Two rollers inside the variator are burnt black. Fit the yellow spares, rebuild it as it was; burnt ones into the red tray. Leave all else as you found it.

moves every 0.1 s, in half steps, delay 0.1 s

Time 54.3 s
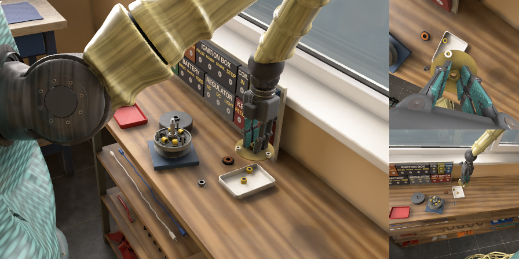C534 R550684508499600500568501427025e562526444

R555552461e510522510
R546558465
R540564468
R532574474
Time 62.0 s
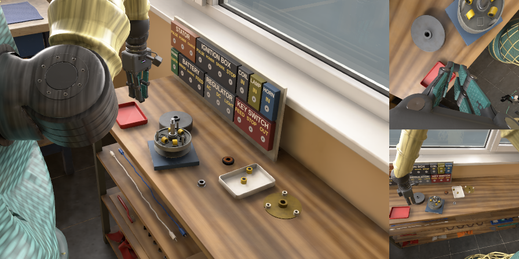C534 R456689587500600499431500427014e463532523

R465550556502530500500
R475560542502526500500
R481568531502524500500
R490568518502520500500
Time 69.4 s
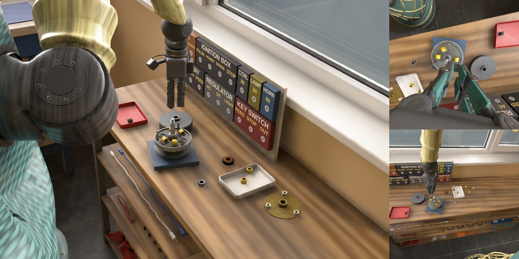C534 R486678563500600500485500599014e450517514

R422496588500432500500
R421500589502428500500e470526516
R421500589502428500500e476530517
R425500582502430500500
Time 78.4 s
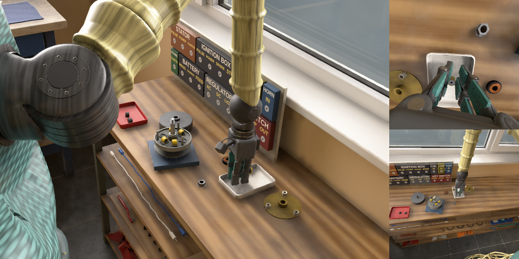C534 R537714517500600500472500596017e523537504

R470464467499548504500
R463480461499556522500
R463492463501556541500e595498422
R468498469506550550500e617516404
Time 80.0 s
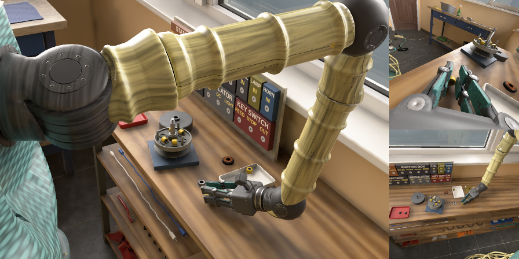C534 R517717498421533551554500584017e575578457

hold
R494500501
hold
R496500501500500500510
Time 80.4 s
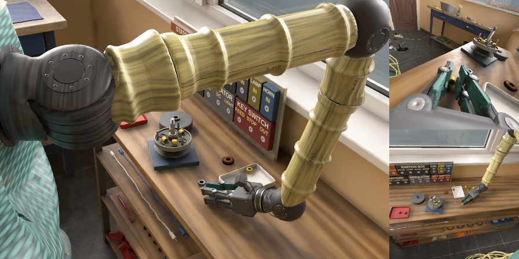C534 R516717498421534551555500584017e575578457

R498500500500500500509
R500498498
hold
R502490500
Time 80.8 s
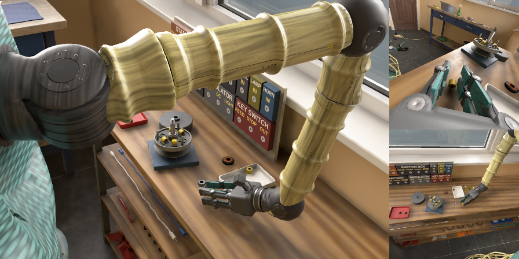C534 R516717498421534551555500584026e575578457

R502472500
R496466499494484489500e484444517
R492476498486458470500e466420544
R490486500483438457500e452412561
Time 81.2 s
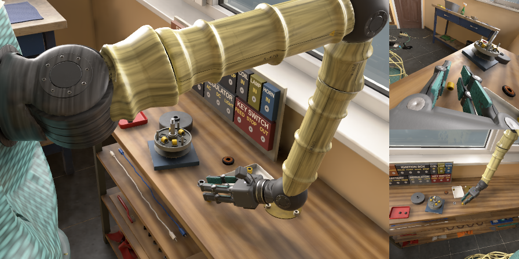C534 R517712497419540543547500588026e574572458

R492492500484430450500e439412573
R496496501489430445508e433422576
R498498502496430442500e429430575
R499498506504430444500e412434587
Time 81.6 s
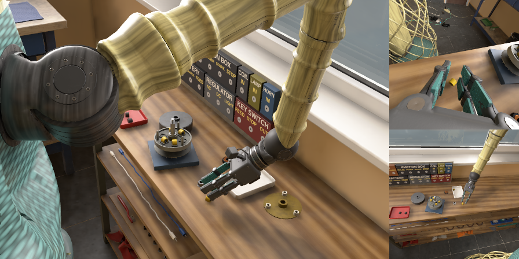C534 R517711497435575495492499600034e558549475

R501500506512430445500e403442590
R502504509517432448500e400448583
R506504510525432450500e390456585
R509506508532430454500
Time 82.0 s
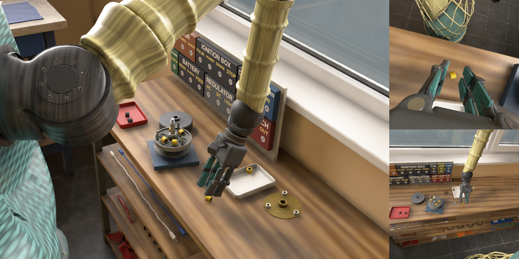C534 R517711499475595484444499583034e536537493

R510510508537430459500
R505508507531442468500
R497500503516470483500
R496498501
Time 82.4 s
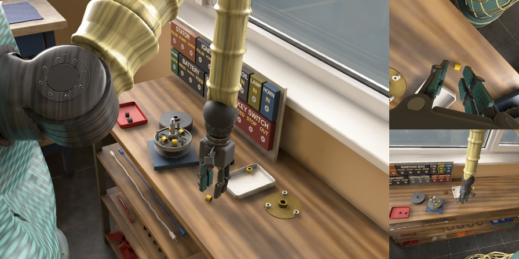C534 R518712501499600499416500555034e520534505

hold
hold
hold
R497514503500498500487
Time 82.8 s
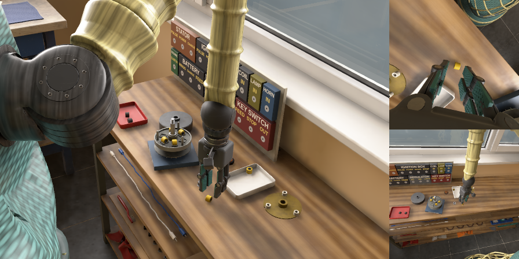C534 R518712501500600500416500555034e519534505

R496528507
R501532506500498500500
R501524504
R498512500
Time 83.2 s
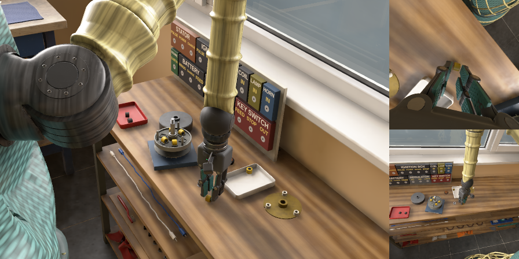C534 R518719502500600499415500553021e520540508

hold
hold
R500498500500500500491
R500500500
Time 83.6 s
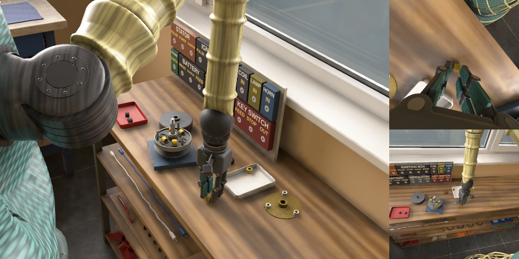C534 R518719502500600500415500553021e520541508

hold
hold
hold
hold
R500468502500512500500
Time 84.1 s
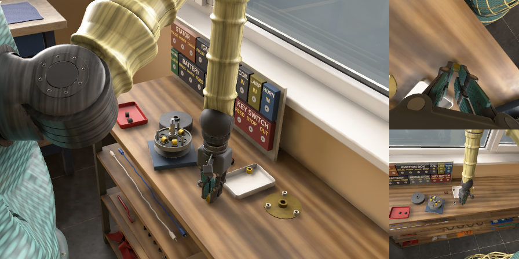C534 R518719502500600500415500553014e520541508

R497436505500524500500
R491420514500534500500
R487418524500542498500
R482426537500548500500
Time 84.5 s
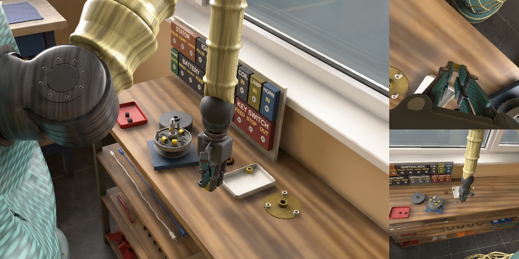C534 R517705504500600500428500569014e515525502

R481436551500552500500
R476450564498554500500
R469462575498558500500
R465474589500562502500
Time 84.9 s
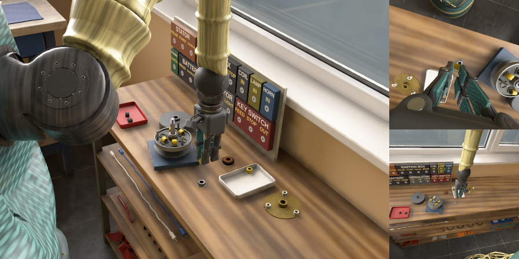C534 R512693516500600500461500592014e501515502

R462484598500568500500
R461494606500568500500
R456502607500562500500
R465510585502546500500
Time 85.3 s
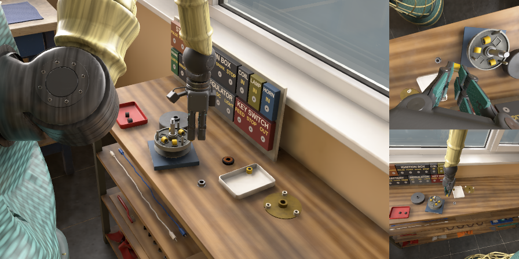C534 R504690538500600499511501599014e478518512

R478518555502528500500
R493514523502512500500
hold
hold
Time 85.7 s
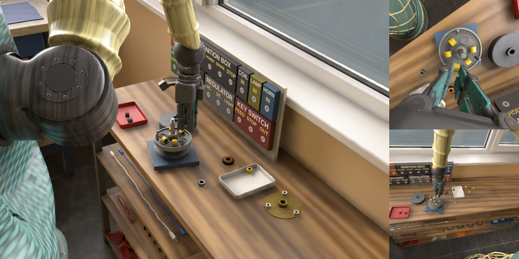C534 R499693548500600500529500596014e472522516

R498498498500500500500
hold
hold
R502500500
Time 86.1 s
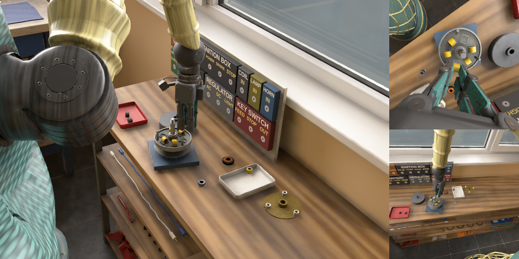C534 R499693548500600500529500596014e472522516

hold
R500506500500502500500
R500518498500506500500
R500528498500508500500
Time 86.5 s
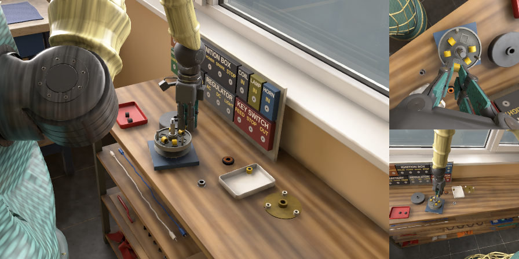C534 R499694548500600500530500595014e473524517

R500532500
R500528500
R498524500
R498518500
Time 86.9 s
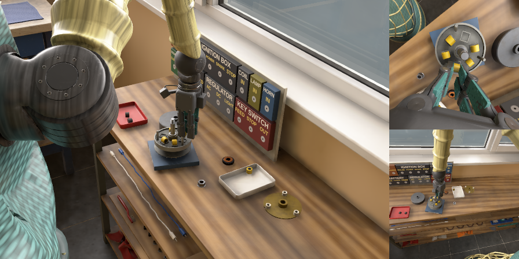C534 R500701548500600500533500594014e475529519

R500514500
R500510500500502500500
hold
hold
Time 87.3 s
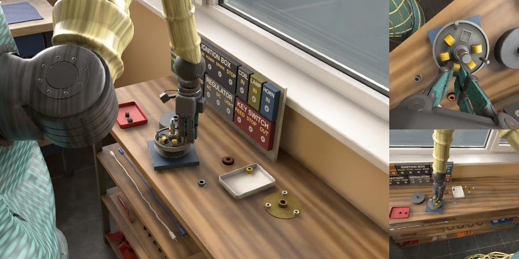C534 R500703548500600500533500594014e476531520

hold
R500500500500500500503
hold
R500498500
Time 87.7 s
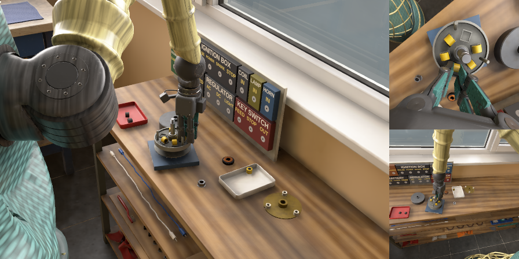C534 R500703548500600500534500594017e476531520

R500494500
R500482500
R500468498500498500500
R503454497500490500500
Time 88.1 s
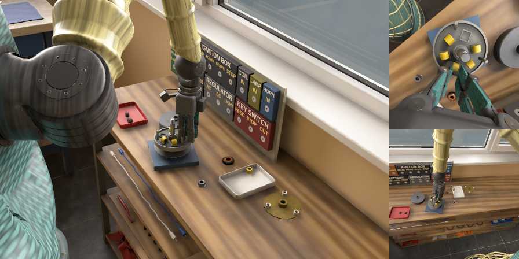C534 R500701548500600500533500594017e475528519

R511448494500478500500
R534454483500458500500
R559466474500438500517
R574480469500422500500
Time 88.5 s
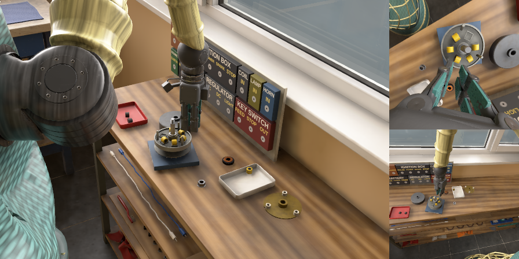C534 R503691546500600500516500599017e478521514

R577492467500414500500
R573500467500410500500
R568502468500410498500
R566506469502410498500
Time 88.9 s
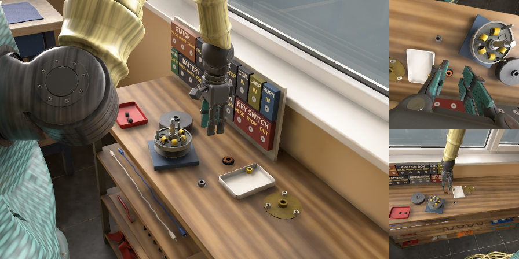C534 R520689540499600500454500589034e499518505

R564512471500412500500
R566518471500412500500
R563524473500412500500
R557534471500414500500
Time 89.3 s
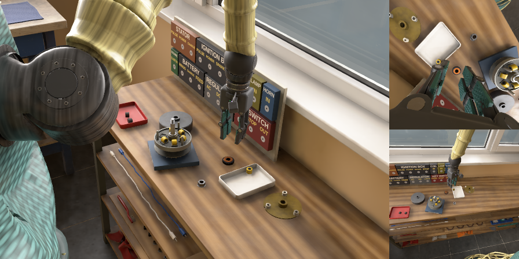C534 R535691534499600500408500540034e519520496

R553544474502418498500
R543556481502424498500
R532562486500430498500
R520560492500442498500
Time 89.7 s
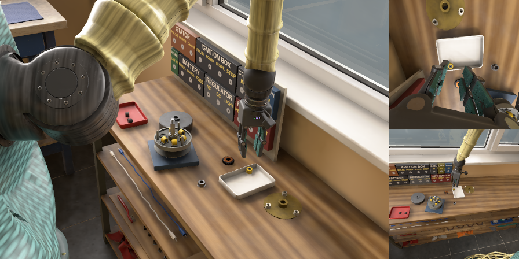C534 R547703528499600500404499471034e538533489

R507552495500458500500
R501530496500478500500
hold
hold
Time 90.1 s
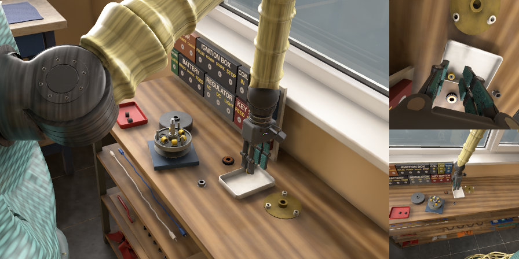C534 R549712527499600499415499447034e542540490

hold
hold
R500518502500500500489
R501534504
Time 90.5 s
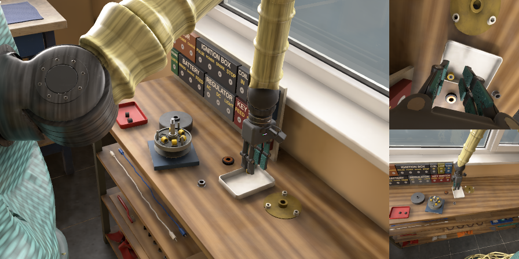C534 R549712527500600500415500447034e542541491

R502534502
R500524500
hold
R498500500
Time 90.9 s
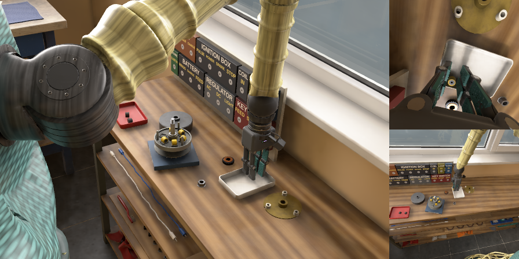C534 R549719528499600499415499447023e542546493

hold
R498500500500500498489
hold
hold
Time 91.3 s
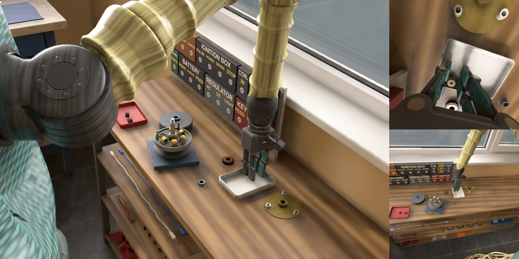C534 R549719528500600500415500447020e541546494

hold
hold
hold
hold
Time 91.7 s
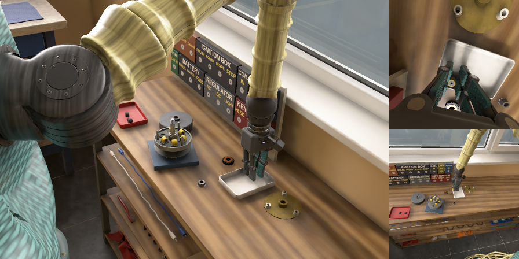C534 R549719528500600500415500447017e541546494

R498474500500506500500
R497452497500516500500e501460478
R486450489500542500500e486454487
R478464479500566500500e465460509
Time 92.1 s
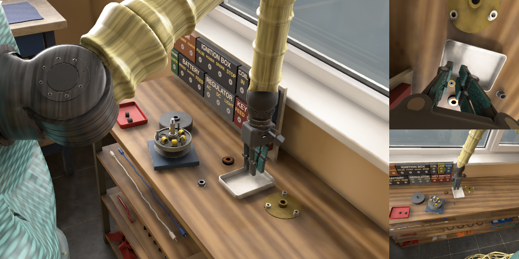C534 R549713527500600500410500456017e541542492

R473478476500576500500
R472486478498580502500
R475492474494580501500
R475494474491578502500
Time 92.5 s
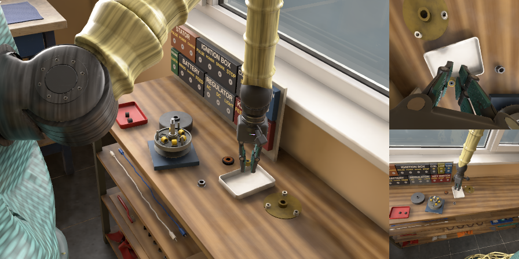C534 R543708521500600499402500521017e531534496

R474496476486576507500
R474496478481576512500
R474496478480574516500
R474498478481574521500
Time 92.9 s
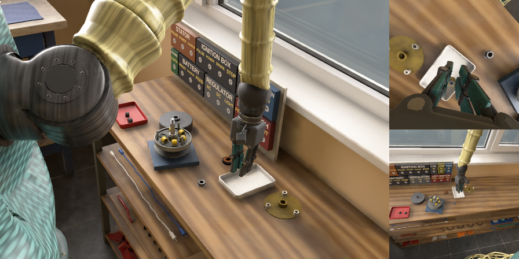C534 R537708516489599489430500571017e530534497

R476498478484574525500
R476498478485572530500
R474500478491572533500
R474500480495572534500
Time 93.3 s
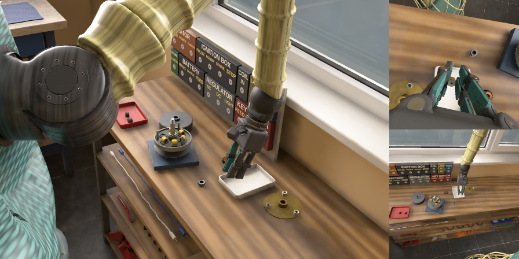C534 R533707512467594490472500596017e540536490

R474500480498568536500e589534409
R474500480504564538500e587540402
R472502480510564539500e593550383
R470502477516564540500e591562372
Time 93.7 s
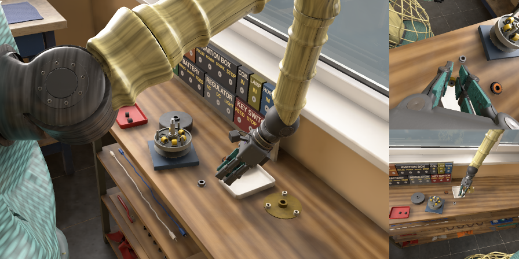C534 R526708507442579518529500596017e563546464

R464508468522550548500e583586381
R457516464529532553500e572612401
R464526470531516548500e559626417
R474536476527506538500e546634420
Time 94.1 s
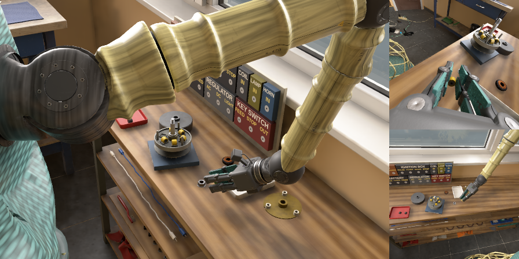C534 R518711500426549547554501584017e579568443

R484536478520502529500e532618425
R493528484511500515500e520572445
R499516496e507536475
hold
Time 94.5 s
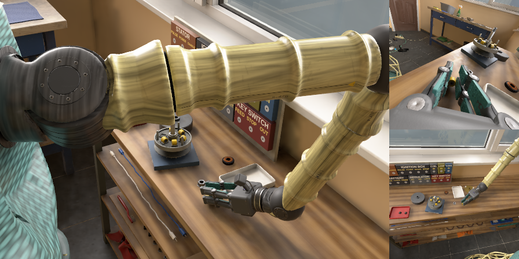C534 R517717498421534551554501584017e583585432

R494502501500500498500
hold
hold
R494498499500500500510
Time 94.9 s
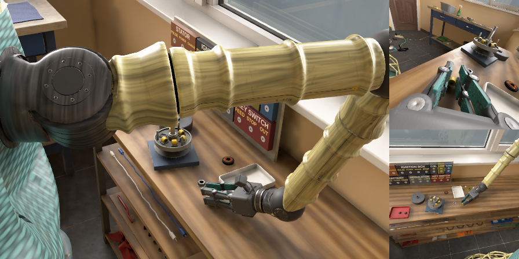C534 R517718498421534551555500584017e583585432

R496498499500500500509
R498498500
R498494500
R500480500
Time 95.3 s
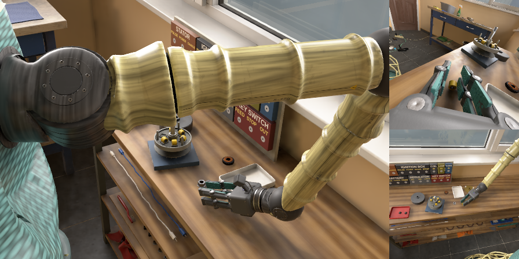C534 R516717498421534551555500584026e583584432

R500466500499494496500e489454530
R498472500490470479500e480428553
R497484497481446463500e467414579
R498494500481434453500e455410597
